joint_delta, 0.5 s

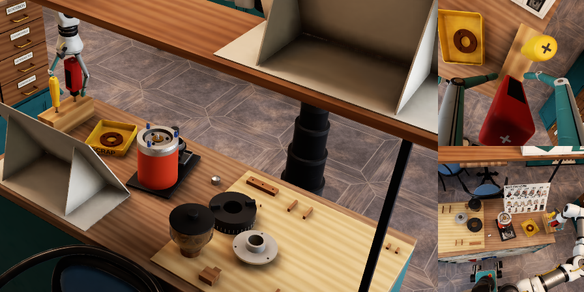R joints 85 83 -90 61 -88 84 -109, 446 -687 955, 0 0 -100, -6 -100 0, 68, tips 0 -41 200, 35 20 199, -35 20 200. Torso joints 406. Base. Camera 1653 625 1991, -70 -42 -58, -55 83 6

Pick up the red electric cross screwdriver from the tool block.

R541570546578492501507514t500493500i506504501m494503500 B500500500
